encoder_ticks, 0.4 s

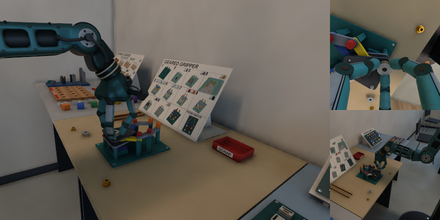R joints 9 8 87 -8 -56 -168, 486 -76 91, -1 0 -100, -95 32 1, 20, tips 0 -19 152, 16 9 152, -16 9 152. Torso joints 833. Base. Camera 203 -489 318, 73 61 -31, 66 -75 7
2147,2139,3038,1958,1406,135,20,0,-19,152,16,9,152,-16,9,152,833,0,0,2048

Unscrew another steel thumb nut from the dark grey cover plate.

2149,2140,3040,1965,1403,131,6,0,-5,145,-1,1,142,2,1,142,833,0,0,2048
